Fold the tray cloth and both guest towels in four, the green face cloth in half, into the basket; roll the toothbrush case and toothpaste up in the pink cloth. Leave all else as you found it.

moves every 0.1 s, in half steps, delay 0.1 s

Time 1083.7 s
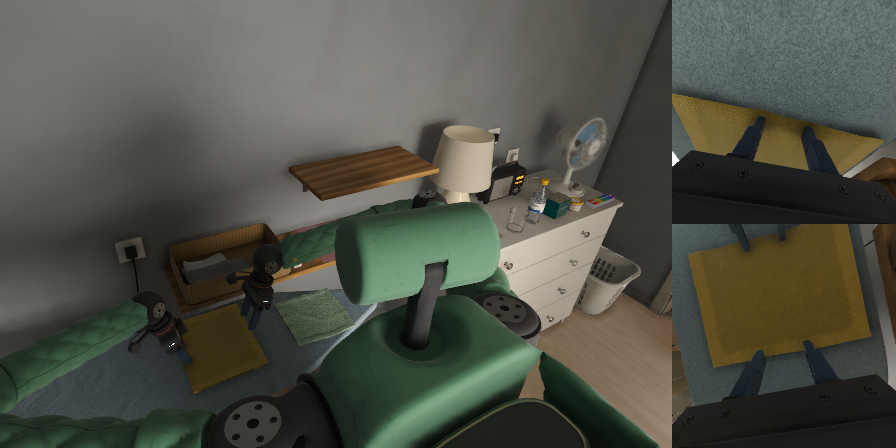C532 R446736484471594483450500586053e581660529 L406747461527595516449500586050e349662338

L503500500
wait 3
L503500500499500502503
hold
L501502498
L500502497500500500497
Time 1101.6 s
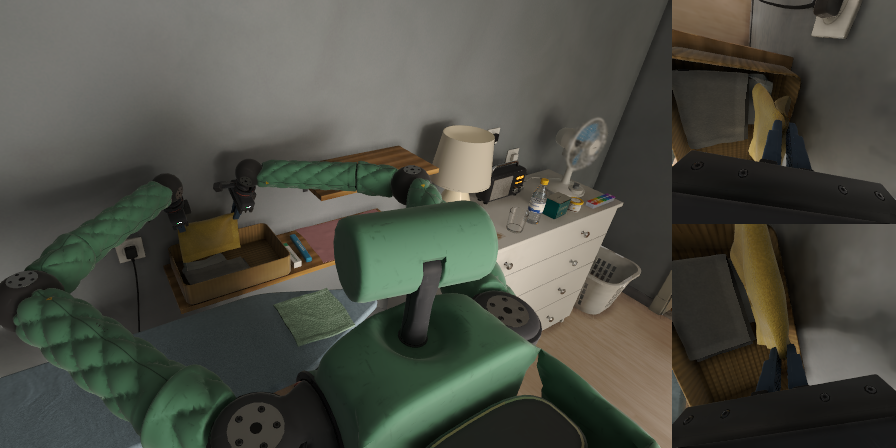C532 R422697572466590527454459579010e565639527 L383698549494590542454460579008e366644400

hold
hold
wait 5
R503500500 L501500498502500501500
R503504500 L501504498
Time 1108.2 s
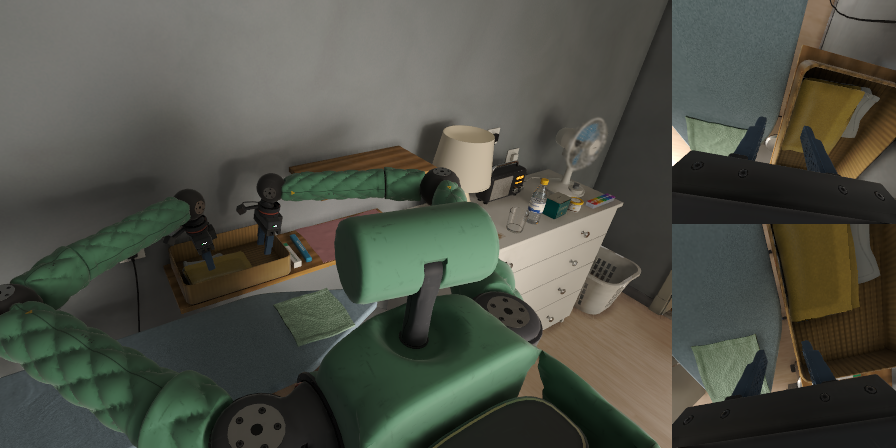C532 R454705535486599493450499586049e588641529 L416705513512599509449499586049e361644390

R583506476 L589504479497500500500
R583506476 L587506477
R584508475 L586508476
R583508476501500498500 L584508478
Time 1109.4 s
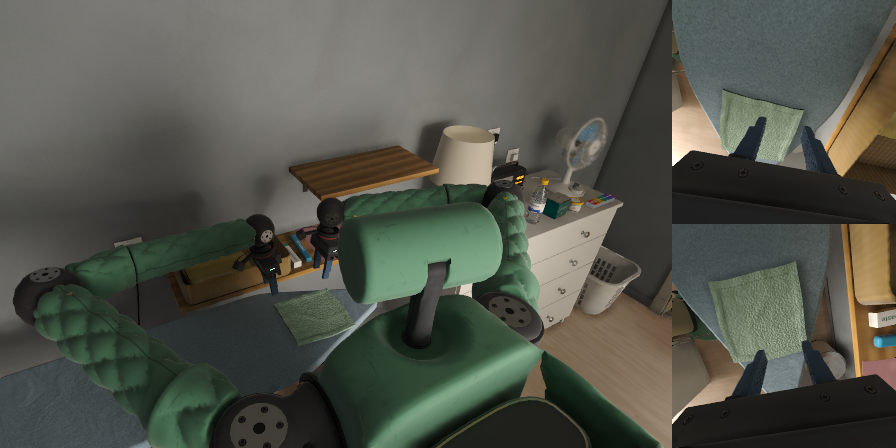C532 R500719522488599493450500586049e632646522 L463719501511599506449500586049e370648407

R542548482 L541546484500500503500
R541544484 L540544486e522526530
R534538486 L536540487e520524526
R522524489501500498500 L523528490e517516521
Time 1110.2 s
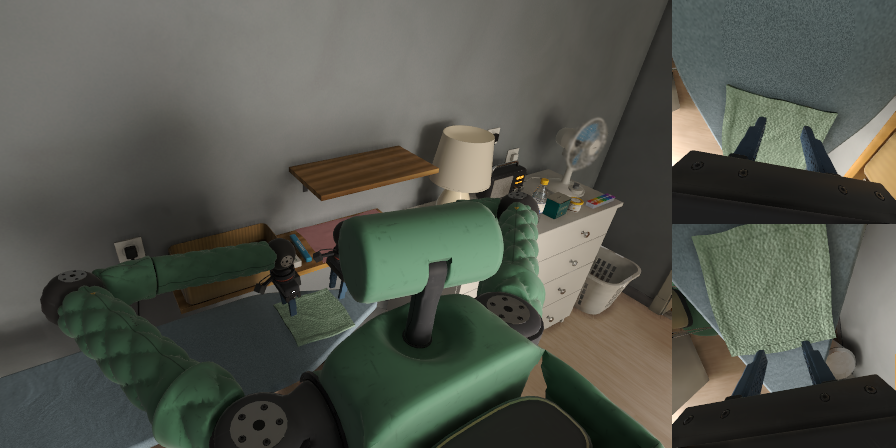C532 R513734518489599494450500587049e642653518 L476734497510599506449500586049e375655414

hold
hold
hold
R497496498 L497496498
R495496496 L495496496
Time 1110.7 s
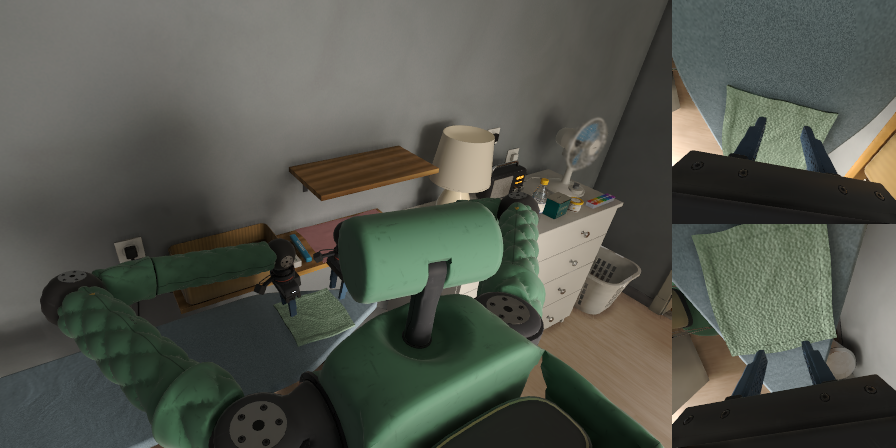C532 R513734518489599494450500587049e642653518 L476734497510599506449500586049e375655414

hold
R498498496
hold
hold
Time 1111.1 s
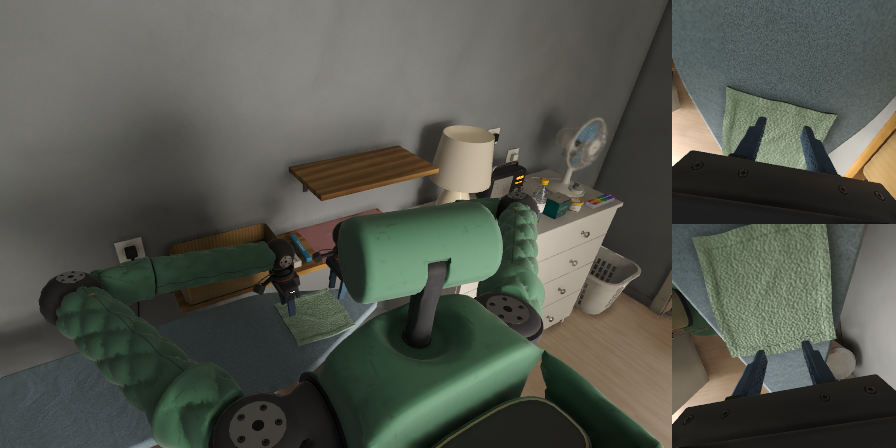C532 R512734518489599494450500587049e642653518 L476734497510599506449500586049e375655414

R500500497 L500502497
R501506498 L500508497
R502514497 L500516497500502500500
R504520498 L501522496
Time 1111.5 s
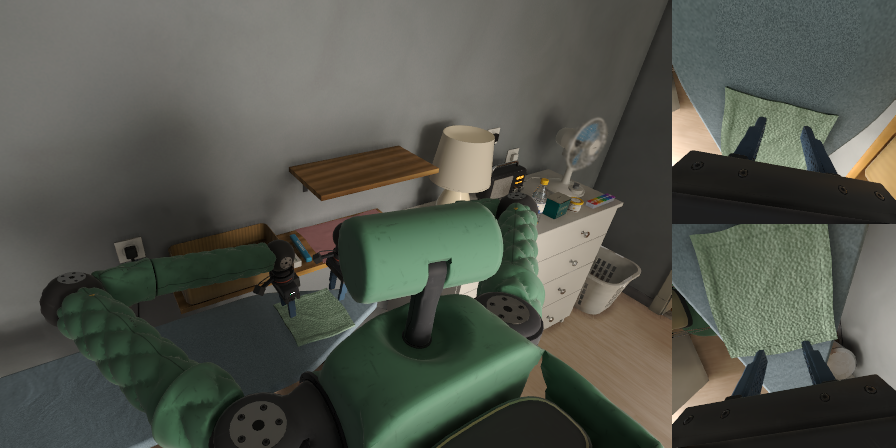C532 R512736518489599494450500587049e642653518 L476736497510599506449500586049e375656414

R506526499500502500500e489508504 L501526496500502500500
R507530498 L500528497
R505526497 L500528497
R504522498 L500522497501502498500
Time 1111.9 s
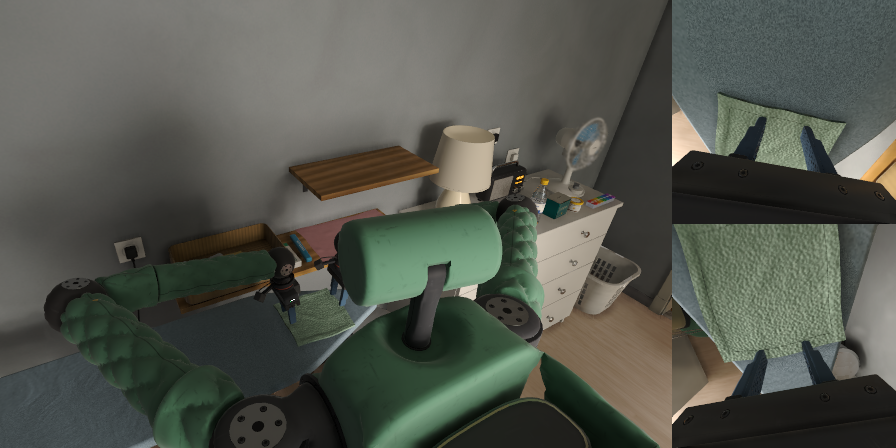C532 R514742518489599494451500587049e642655518 L476742497510599506450500587049e376660414

R502516497 L501518496e505512504
R502510497 L500510497
L500502497500500500500
R500500497
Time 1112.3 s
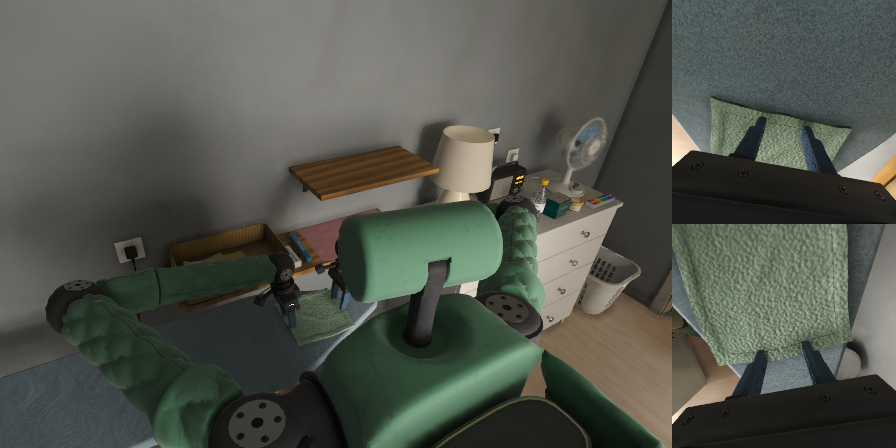C532 R515746518489599494451500587049e642656518 L476746497511599506451500587049e376662414

hold
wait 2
R500498497 L500500497
R500502497 L500502497
R500504497 L501504498
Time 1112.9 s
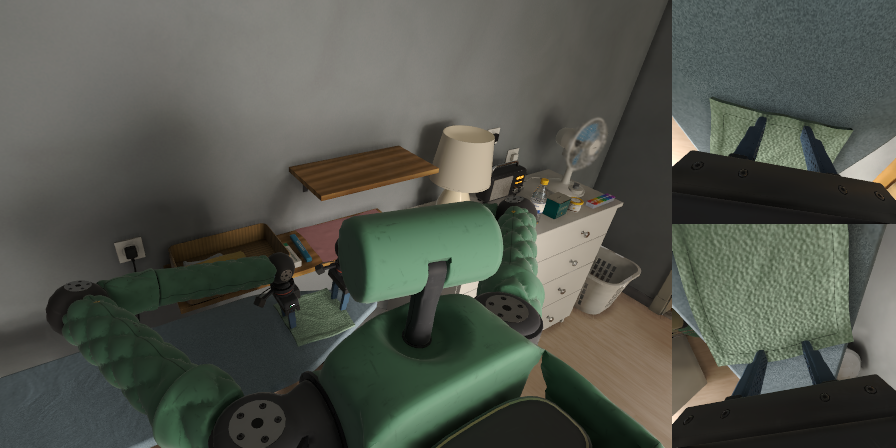C532 R514746518489599494451500587049e642656518 L476746497511599506451500587049e376662414

R498502496 L501502498
R498502496 L500502497
R500502497 L500502497500500500497
R500502497 L500504497500500500509
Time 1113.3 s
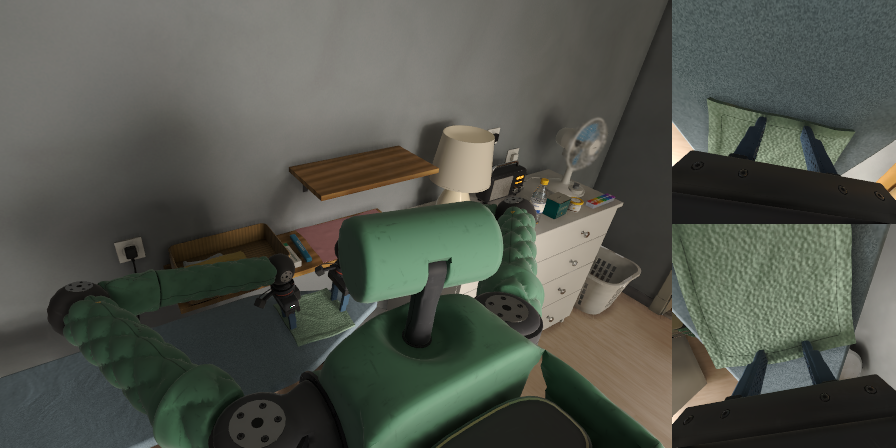C532 R514747518489599494451500587049e641657518 L476747497511599506451500587049e376663414

R500502497500500500497 L501504498
R500502497500500500496 L501504498
R500502497500500500490 L500504497500500500494
R500502497500500500495
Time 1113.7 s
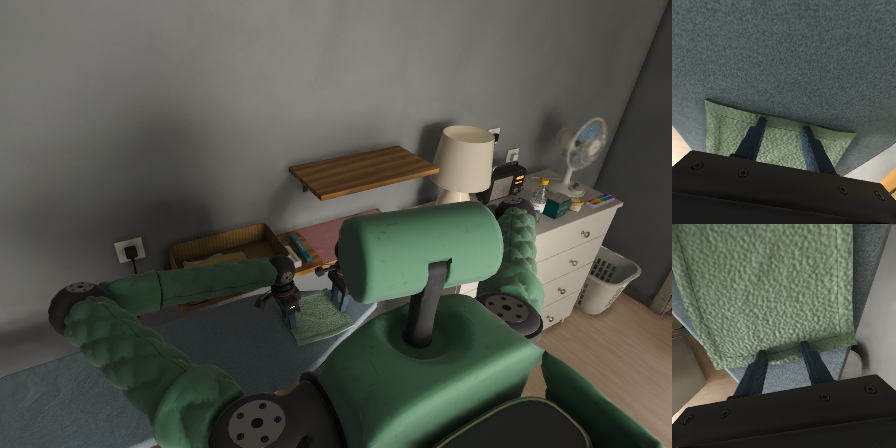C532 R514748518489599494451500587039e641657518 L476748497511599506451500587047e376663415

R500502497500500500503 L500502497
hold
R500502497500500500492 L500502497500500500494
hold
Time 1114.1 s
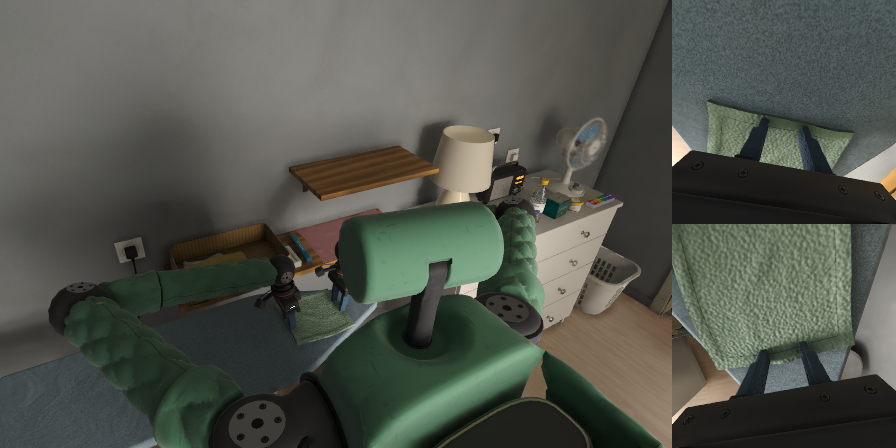C532 R514748518489599494451500587035e641657518 L476748497511599506451500587035e376663415

L501504496
hold
R500502497501500498494 L500502497500500500493
hold
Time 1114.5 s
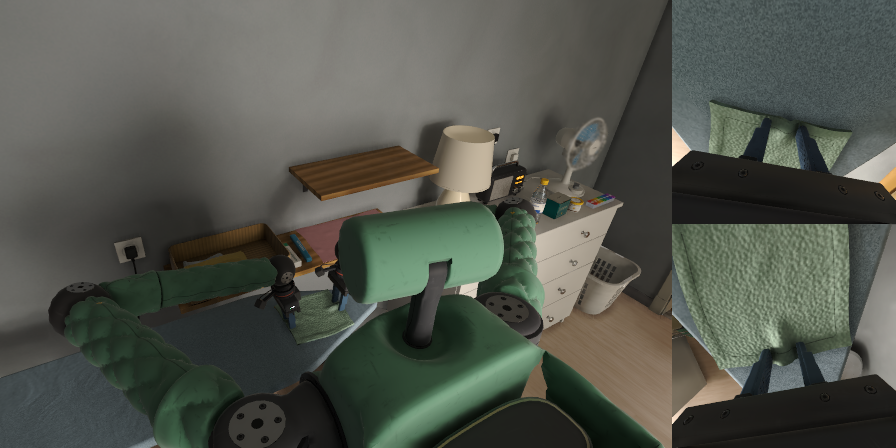C532 R514748518489599494451500587029e641657518 L476748497510599506451500587029e377663415

R500502497500500500494 L500502497500500500494
hold
R500502497500500500493 L500502497500500500493
hold
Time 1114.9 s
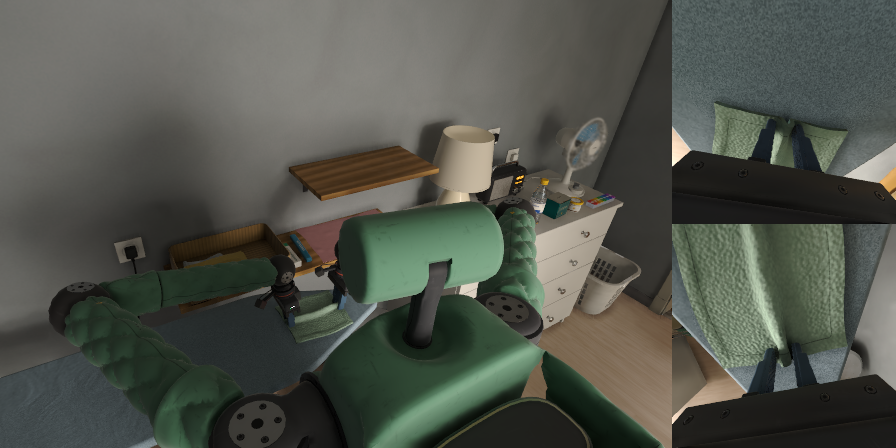C532 R514748518489599494451500587017e641657518 L476748497510599506451500587017e377663415

R500502497500500500492 L500504497500500500492
R500502497500500500492 L500502497500500500492
R501502496500500500495 L501502496500500500495
R501502496500500500495
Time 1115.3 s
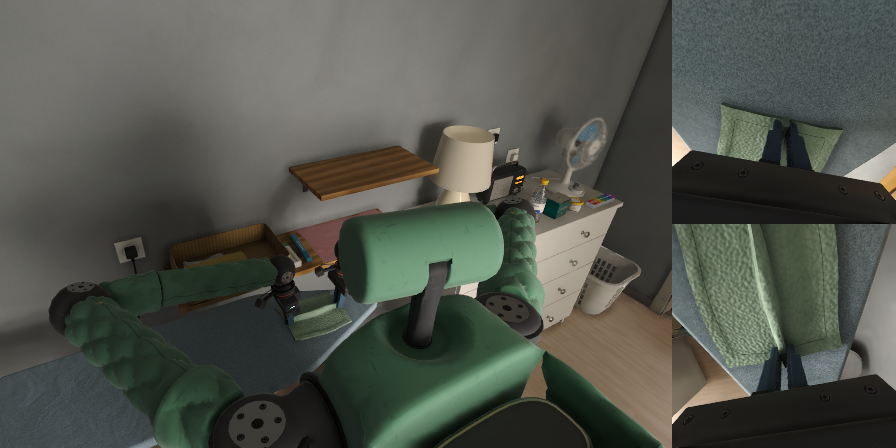C532 R514748518489599494451500587005e641657518 L476748497510599506451500587005e377663415

R501504496
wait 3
R501500496 L500500497
R500496497 L500496497
R500490497 L501488496500498497500
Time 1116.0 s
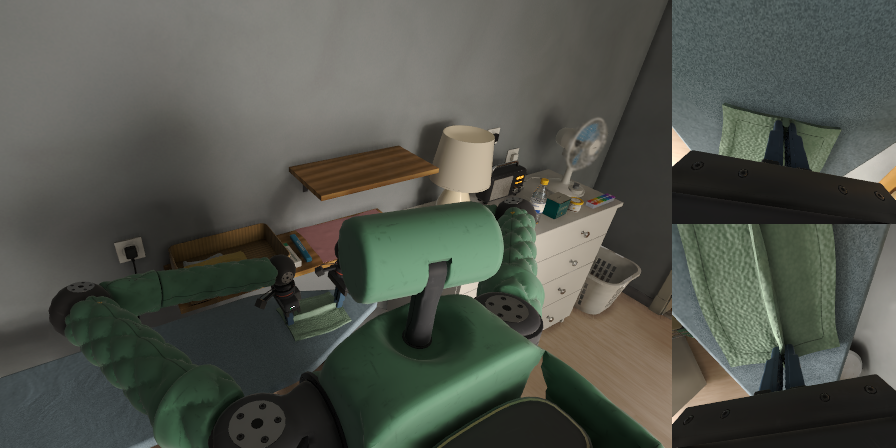C532 R514748518489599494451500587005e641657518 L476748497510599506451500587005e377663415

R500480497500498497500 L501480496
R498472496 L499472494
R497464498 L498464496
R498460499 L497458498500498500500
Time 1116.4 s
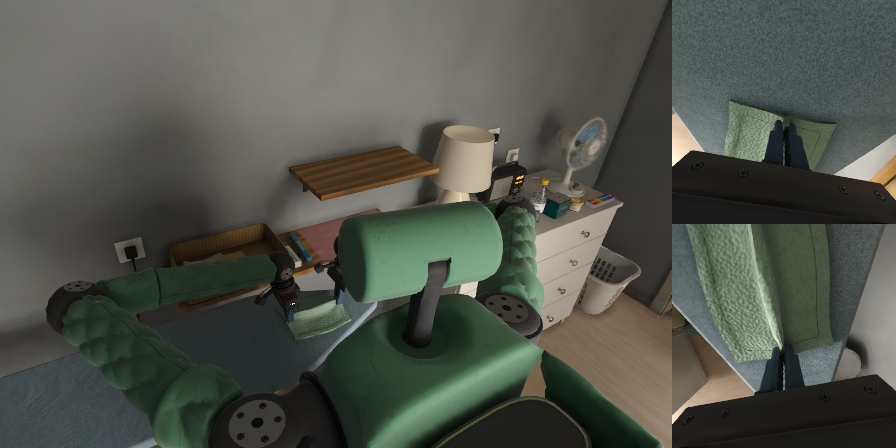C532 R514744518490599494450501587005e641656518 L477744496511599506450501587005e376662414

R498456499 L497454498
R497452498 L497452498
R493448499e489480504 L496450499e499474502
R490448500 L490448500
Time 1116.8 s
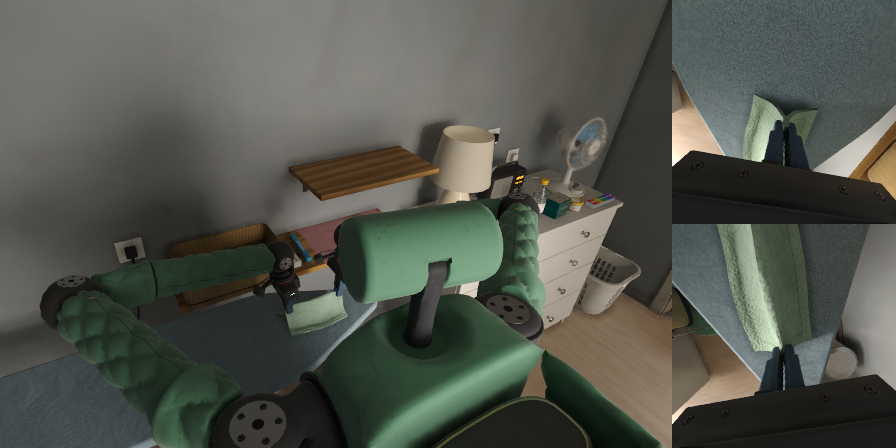C532 R513734518490599494450500587005e642653518 L476734497511599506450501586005e375658413

R484448500 L484448500
R475450503 L476450501502500501500
R466450504502500501500 L466450504
R458448505 L458450505502500501500
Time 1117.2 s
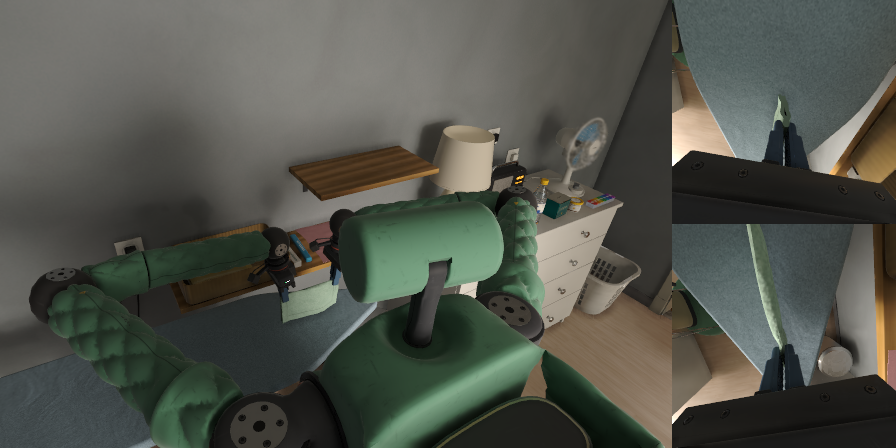C532 R509724519490599494450500587005e640648519 L472724497511599506450500586005e373651411

R455448505503500500500e452480518 L454448507
R451450507503500500500e445478518 L451448507502500501500
R451452507503500502500e444482516 L449452506503500502500e486482476
R448456507503500502500e446490516 L449458506503500502500e486486476
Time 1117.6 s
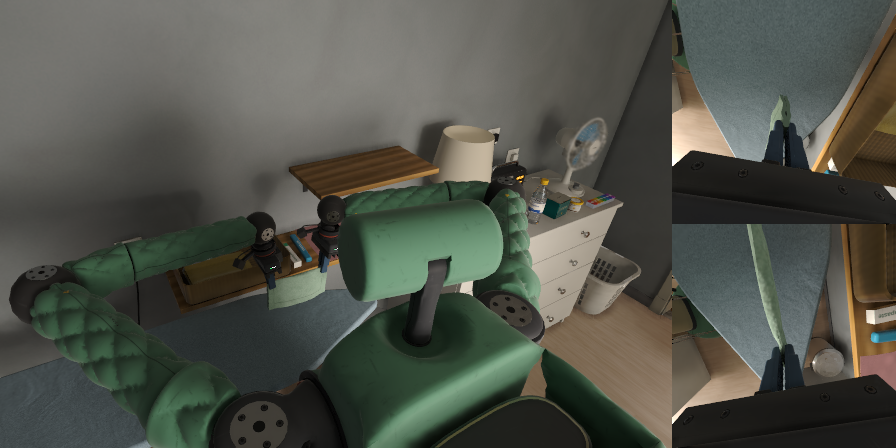C532 R499714521489599495450499587005e631643522 L462714499510599507450499587005e369645405

R444454509505500504500e441484517 L444454512504500501500e489482478
R439464513 L437466511503500502500
R433470513506500502500 L432470512505498504500
R429474515506500502500 L429472515506498502500
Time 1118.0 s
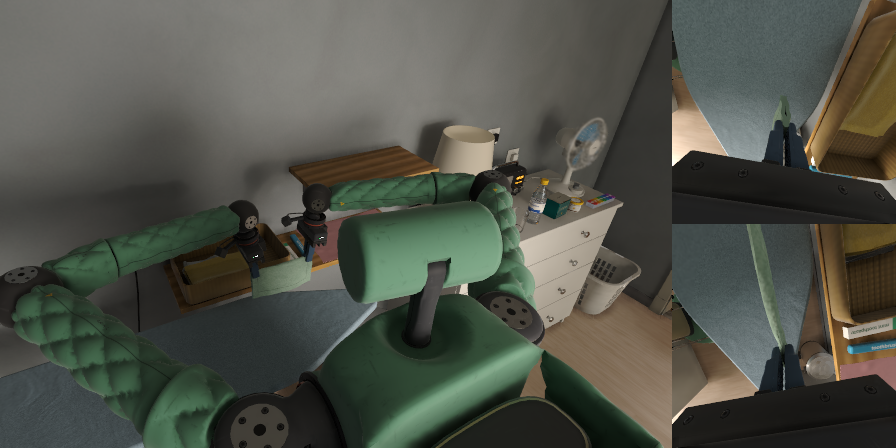C532 R486705524488599498450496587005e621639525 L449705502508599510450495586005e366641399

R429474515506500502500 L429474515506500502500
R428472517506500505500 L429474515506500505500
R429474515506500505500 L429474515506500505500e492494484
R431474516508500503500 L431474516505500504500e492494484
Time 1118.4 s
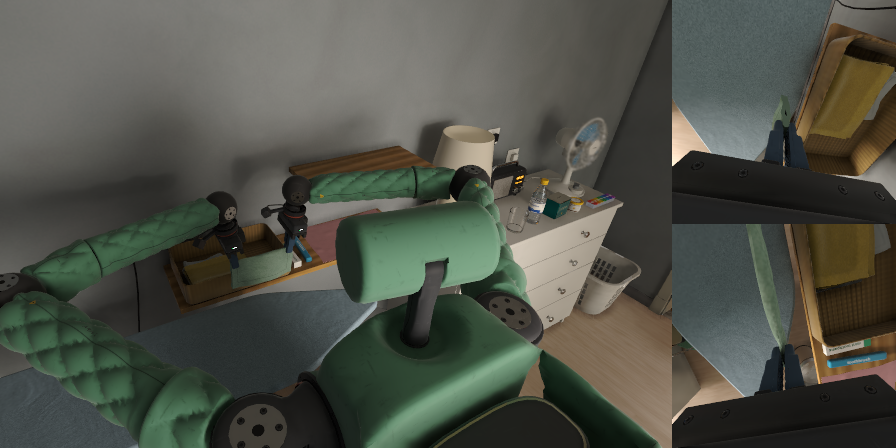C532 R469699529485599502450491586005e603637528 L431699507506599515450490586005e362639391

R432476518508500503500 L431476519506500502500e496502492
R433480523506500505500 L433480523508500503500e498504496
R436486529506500505500e432498502 L438486527508500506500
R445492533509500505500 L444492532508500506500
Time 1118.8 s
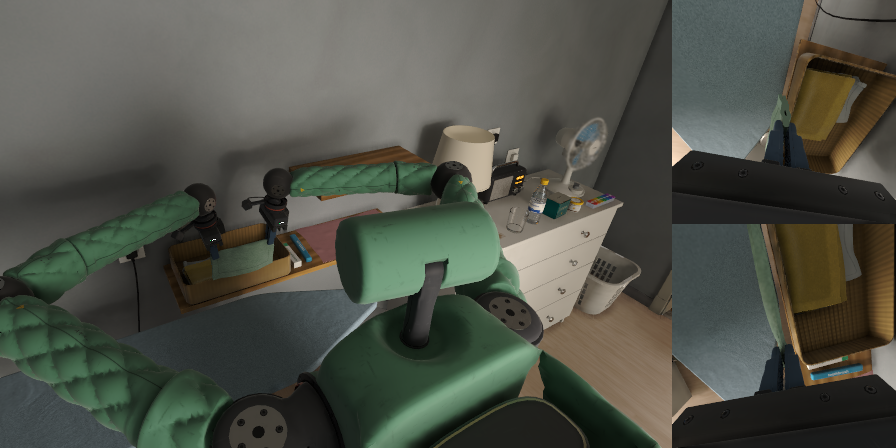C532 R456696533483598506451487586005e593635528 L419696511504598518450486586005e360638387

R450494537511500506500 L447494537511500506500
R452500538511500506500 L450498540511498506500
R452498541511500506500 L453498539509498507500
R452500541511498506500 L453500539509500507500
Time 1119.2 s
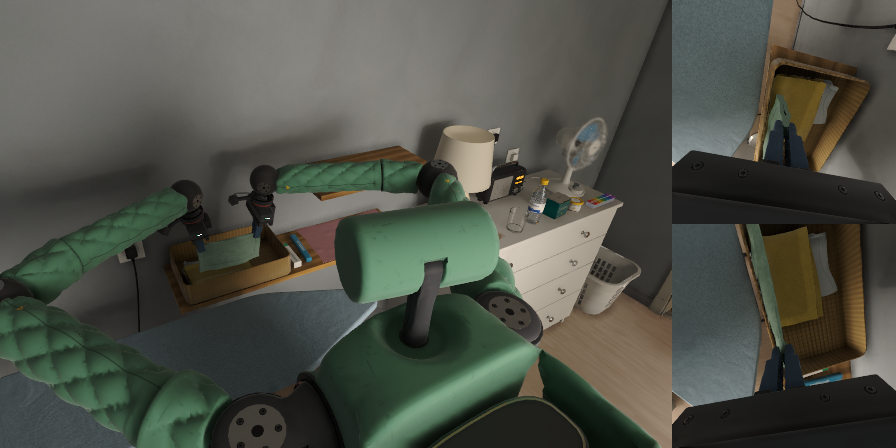C532 R442696543479597513451478584005e581634528 L405696521500597525451478584005e360639388

R453500539509500507500 L453500539511500506500e510512523
R457502538509500507500 L454502538511500506500e510512523
R463504537511500506500 L460502537511500506500e512512527
R467508535511500506500 L467506535511500506500
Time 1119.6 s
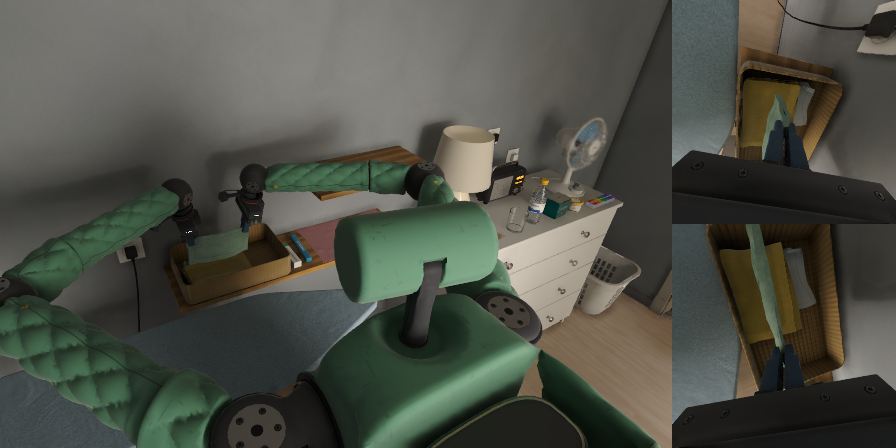C532 R433697550475595518452472583005e575636528 L396697529497595531452471583005e361640389

R475512534509500505500 L474510533509500505500
R479514532509500505500 L479514532508500506500
R484516533509500505500 L484516533508500506500
R485516532508500506500e470516496 L485516532508500506500
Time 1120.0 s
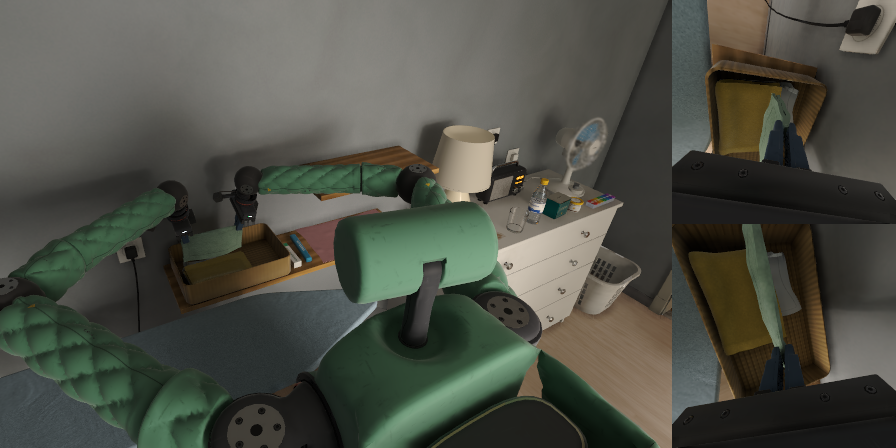C532 R427700558473593524453465581005e569638527 L390700536493593537453465581005e362642392

R485514529508500506500e470516496 L485514529509500505500
R487512526509500505500e471526498 L486514524509500505500
R490512523508500503500e471528498 L488512521509498505500
R493510515505500504500e474524497 L495508516
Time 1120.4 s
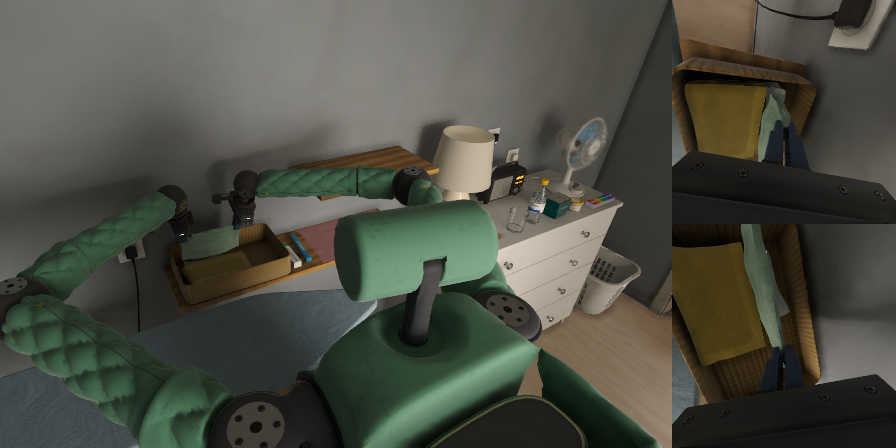C532 R424704564470591529454459579005e566640527 L386704542491590542454459579005e363644395

R497504510503500502500 L497502510503500502500
hold
R503496500502500501500 L503496500
hold
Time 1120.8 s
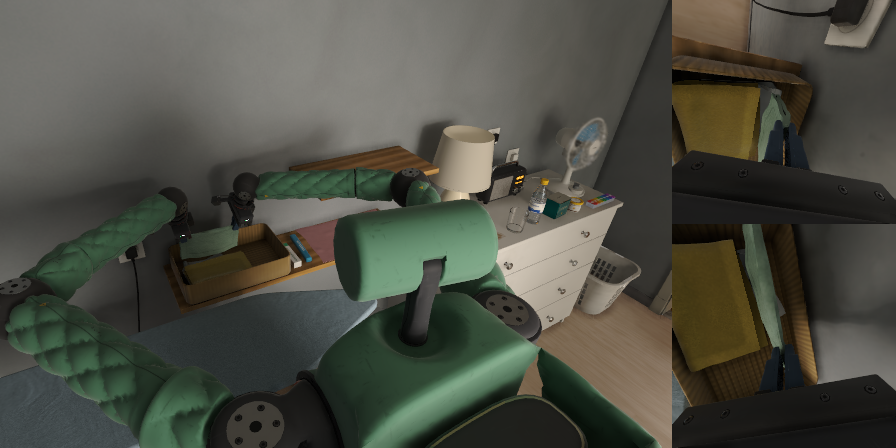C532 R422706566468590531454457578005e565641527 L385705545489589544454457578005e364645396

hold
hold
hold
R506496499
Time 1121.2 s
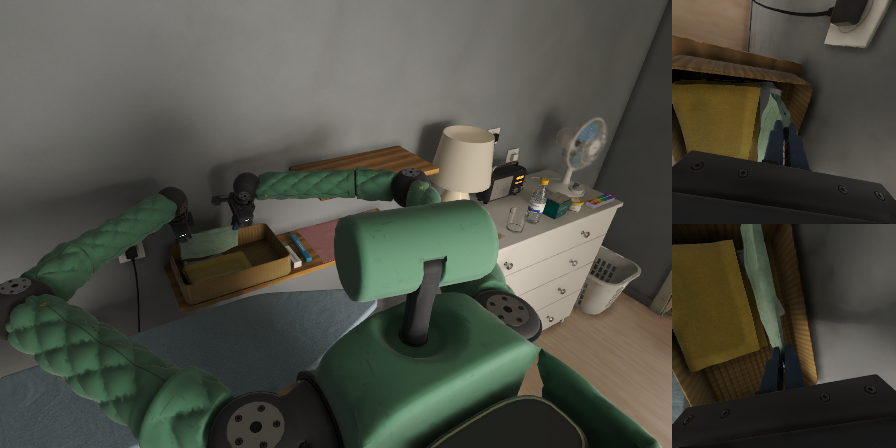C532 R422706566468590531454457578005e565641527 L385705545489589544454457578005e364645396

R507496501 L506496499
hold
hold
hold
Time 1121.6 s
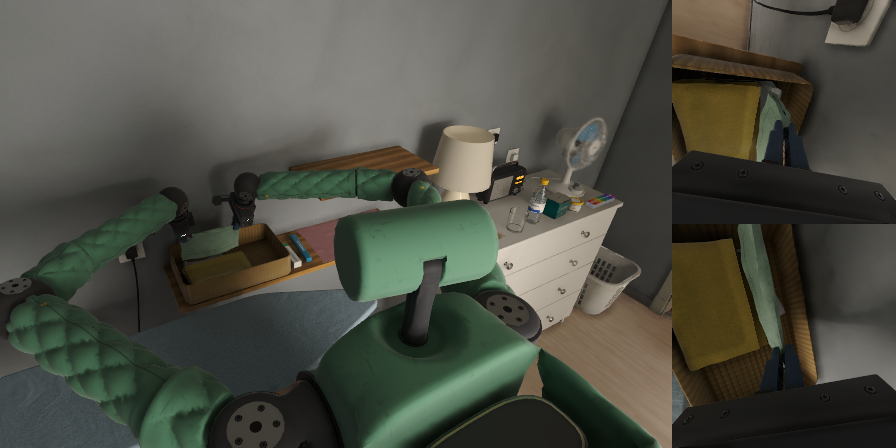C532 R423705567468590531454457578005e566641527 L386705545489589544454457578005e364645396

hold
hold
hold
hold
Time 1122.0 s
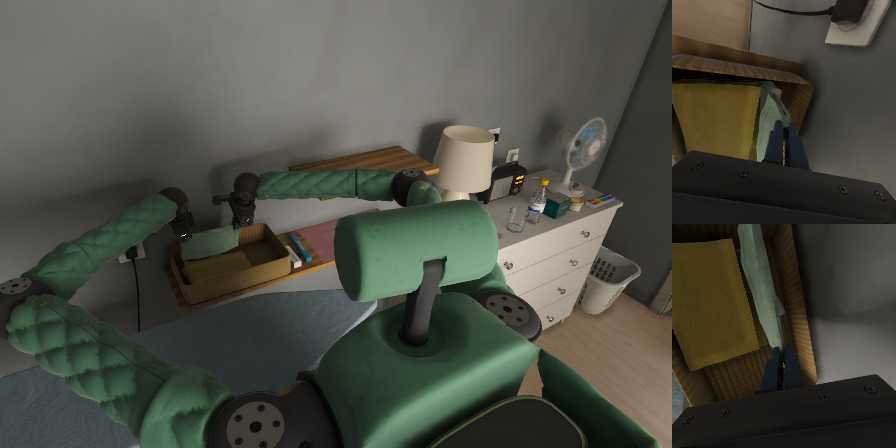C532 R423706567468590531454457578005e566641527 L386705545489589544454457578005e364645396

hold
R505498497 L505498497
R507500495 L507500495
R509504492 L507504491
R510508487502500501500 L510508487502500501500
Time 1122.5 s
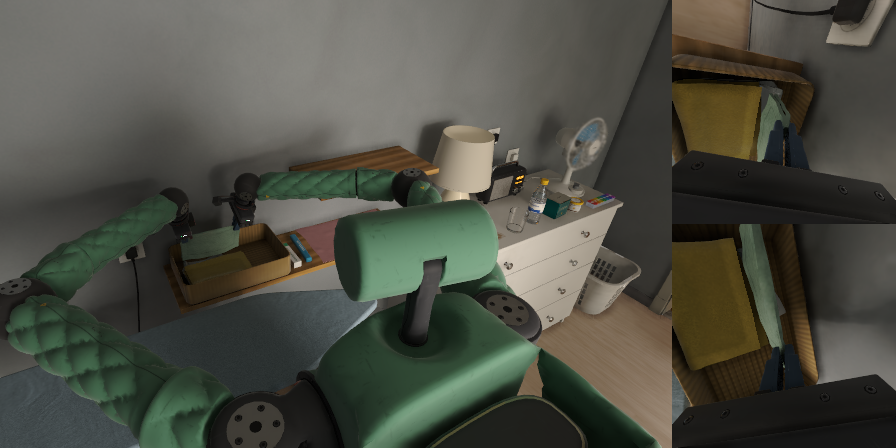C532 R423706566468590531454457578005e566641527 L386706544489589544454457578005e364645396

R512510484 L512510484
R513510480502500501500 L514510483500500503500
R513512480 L514512483502500504500
R514512483503500502500 L514512483
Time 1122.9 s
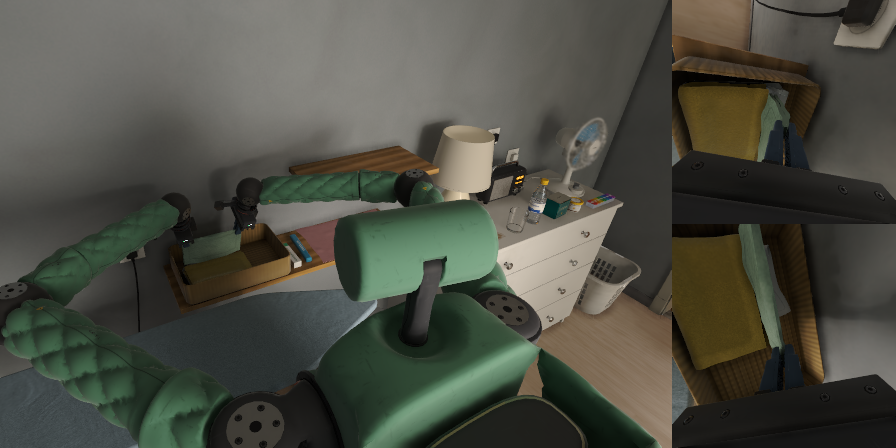C532 R425708563468589532455456577005e568642527 L388708541489589544455456577005e363647394

R514512483 L513512480
R513510480502500501500 L513510480502500501500
R515510478502500501500 L513510480
R515508478 L513508480504500501500
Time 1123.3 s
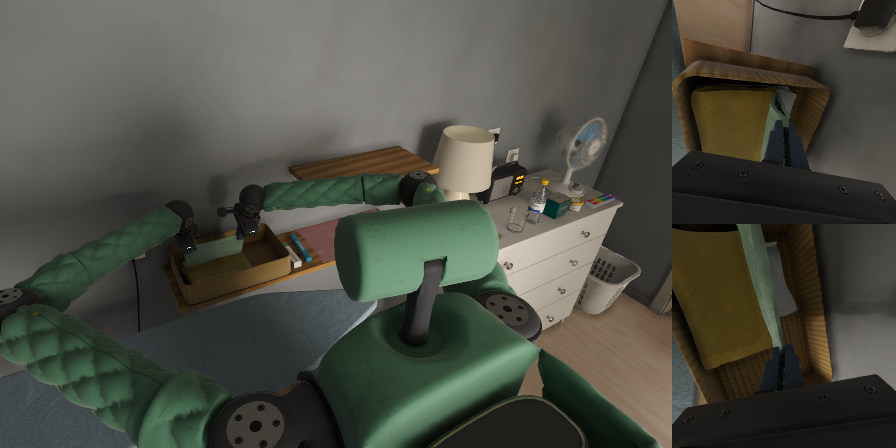C532 R427712560467588533455454577005e571643528 L390712538487588545455454577005e361648391

R513510480502500501500 L513508480e500508497
R513510480503500502500e497514500 L513508480502500501500
R515512481e497512500 L512510482502500501500
R514510483503500502500 L514512483503500502500
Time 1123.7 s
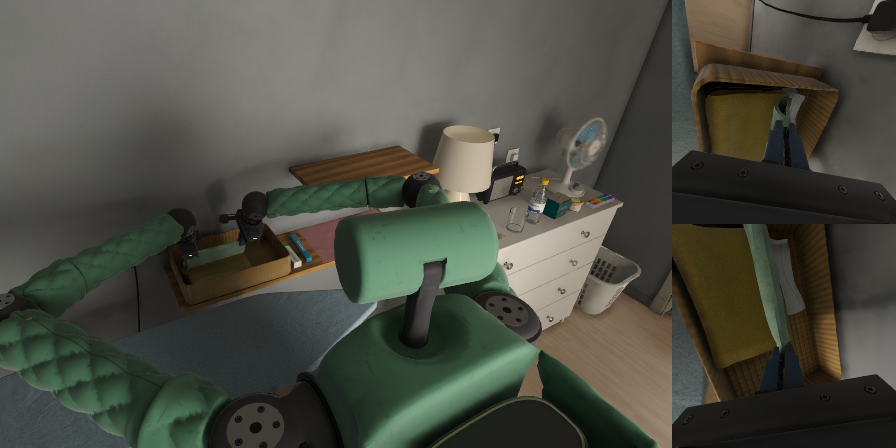C532 R430715555466587534456453576005e574644528 L392714533487587547455453576005e360648388

R511514483 L512514482
R511514483504500501500 L511512483503500502500
R511514483 L511514483
R512514484 L511514483503500502500
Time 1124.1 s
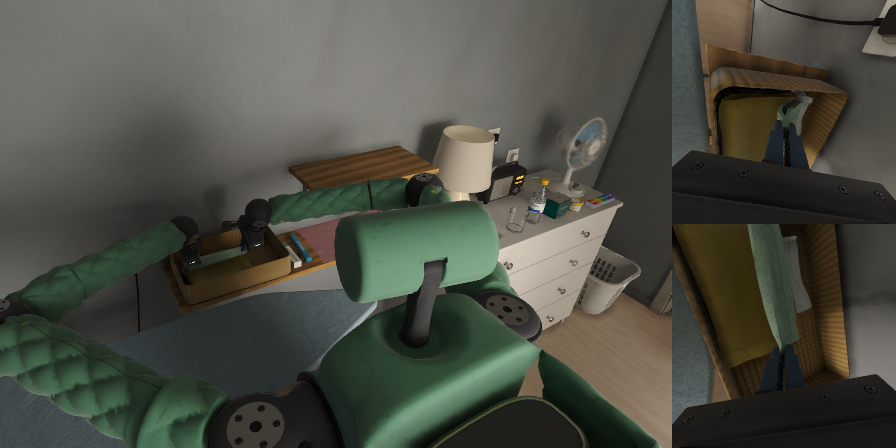C532 R432718552465586536456451575005e576645528 L395718530486586548456451575005e359650385

R512514484502500501500 L511514483
R512516484503500502500 L512516484502500501500
R512516484503500502500 L512516484503500502500
R512516484 L512516484
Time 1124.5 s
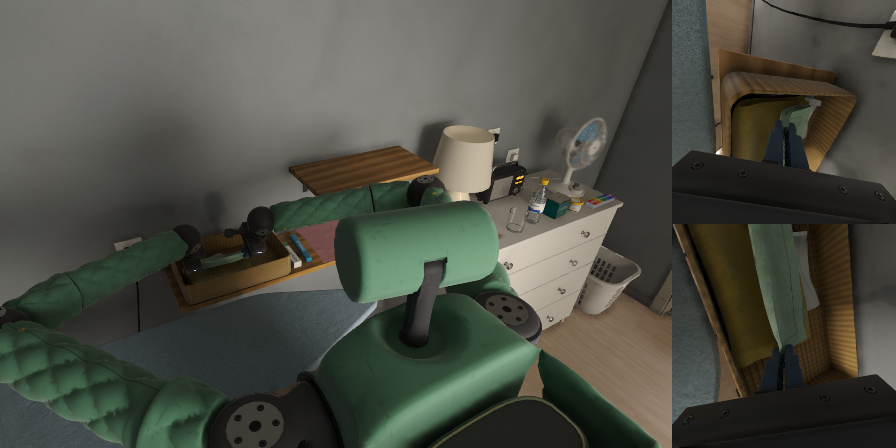C532 R434722548464586537457449574005e578647529 L396722527485586550457449574005e358652383

R510514487502500501500 L510512487
R509512489503500502500 L507510491502500501500
R507508491 L506508492503500502500
R505502494 L505504494
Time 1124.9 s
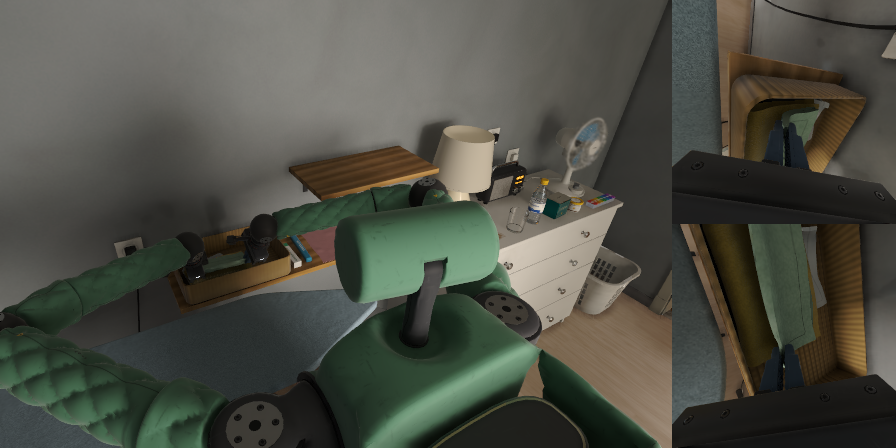C532 R436725546463584539457448573005e580649529 L398725524484585551457448574005e357654381

R502498497 L504500495
hold
hold
hold
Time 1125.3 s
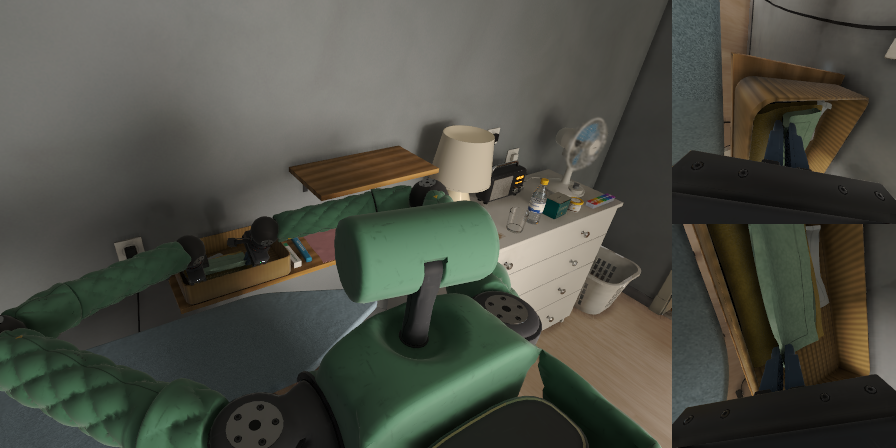C532 R436726545463584539457447573005e580650529 L398726523484584552457447573005e357655381

hold
R503494500502500501515 L502494501500500500515
R502490501 L500490500
R503486500 L501486498
R507480495 L503478492
R512474492e496490499 L507472488e504504508
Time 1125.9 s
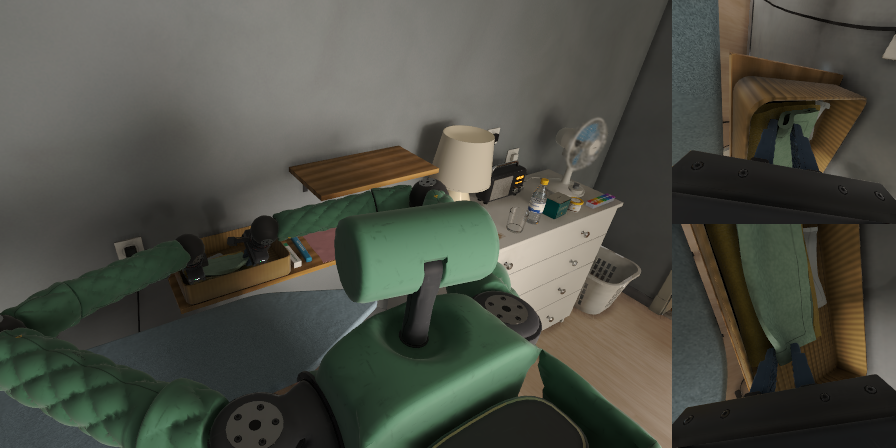C532 R436725545463584539457447573020e580649529 L398725523484584551457447573020e357654381

R516468487 L508468483
R518464484 L511466480e498482499
R522464485500502500500 L515462478
R531466484497506500503 L519462479500502503504
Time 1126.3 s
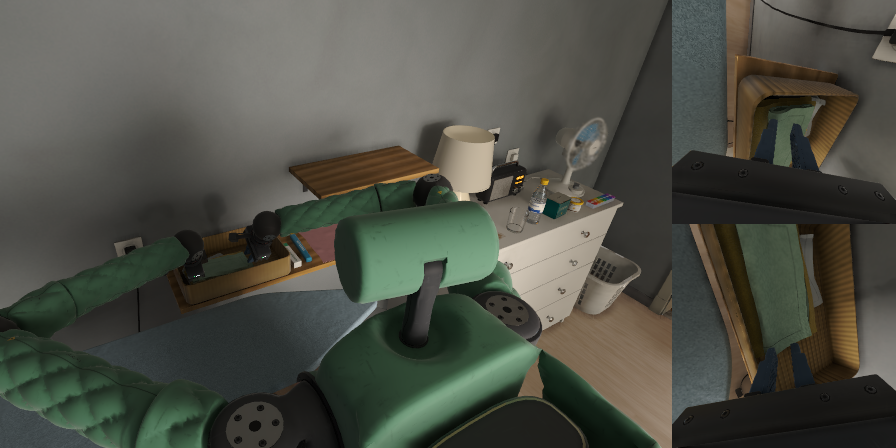C532 R439718543463584540458446573020e584645529 L399718520484584552457447573020e356650377

R547472486496512502500 L529468482497506508500
R562478490496518505506 L541474484494508511507
R576480491495524506500e554502500 L552476486493510512500
R582480491494526508503e554498497 L554476487493512512503
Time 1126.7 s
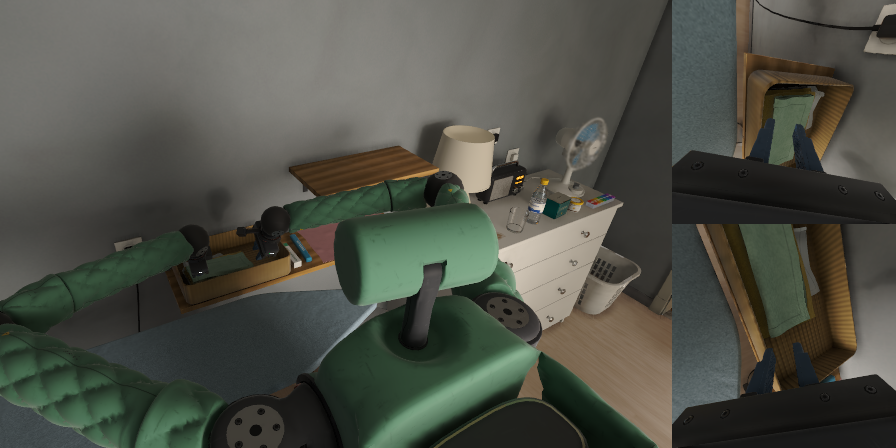C532 R447713540465584541465447577026e591643529 L405713516482584551463446576027e356647378

R582482491494528508500 L557476486494514513500
R583484492494528508503 L558480485493514515503
R582482491494528508500 L554476487492512514500
R582484491492526507503 L556480488492512514500
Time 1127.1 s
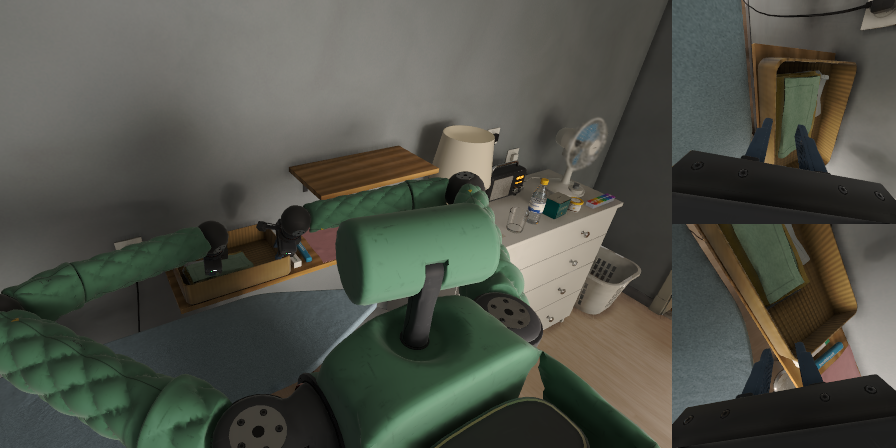C532 R465710539468584544485449585032e607643528 L417708513478585549476447581033e358642383

R581488495492526507500e560504489 L556482491494512513500e522478546
R584488503494526508500 L559484496494514513503
R584494516495524509500 L560492505493518515500
R586504527496522512500 L564502515493520515500
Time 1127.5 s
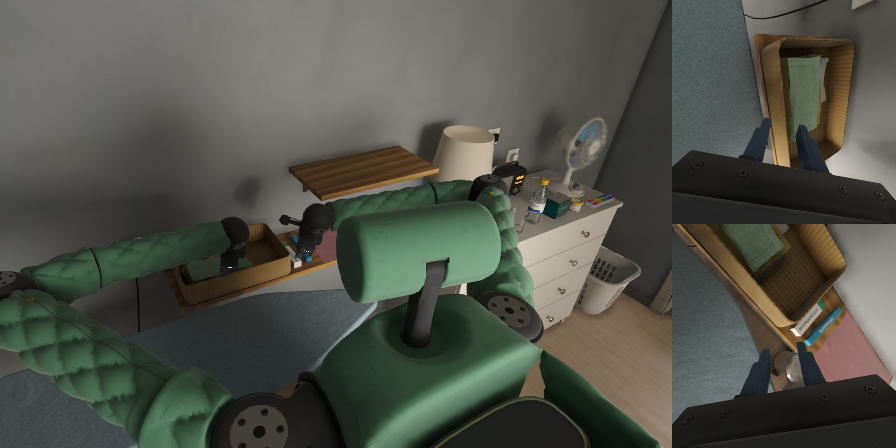C532 R483707538472584546505454588035e623643524 L429705512474584547489449586036e362636391

R588508537496522512500e581520472 L568506524493522515500
R590510541496520512503e581516465 L570510528493522515500e545494575
R587508541496520515500e577518464 L567508525496522515500e546494570
R586506540496520515504e575516460 L567506525496524515503e548498569
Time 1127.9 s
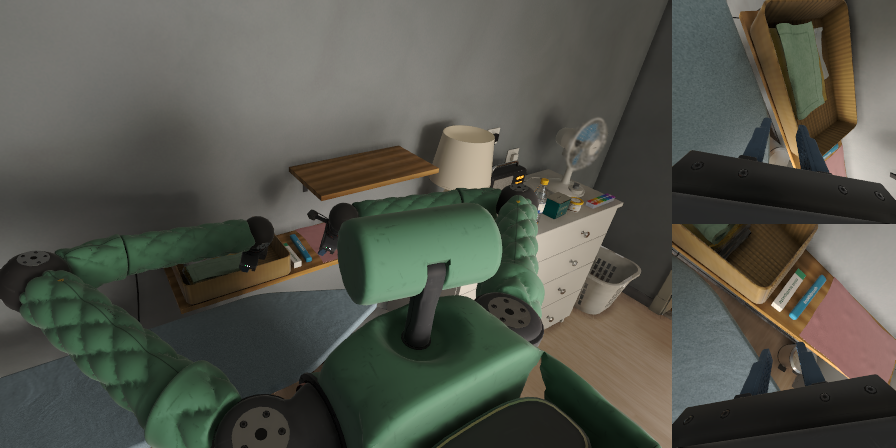C532 R504709547472583548525459587038e648648515 L445707518471584547511455588036e372633408

R588510540496520512500e570518461 L567512525496524515500e550502568
R587508541496520512500e568516460 L567510525496522515504e555500569
R588510544496522515500e566514458 L568508526494522513500e556496565
R586510543496522515500 L568510526494524513500
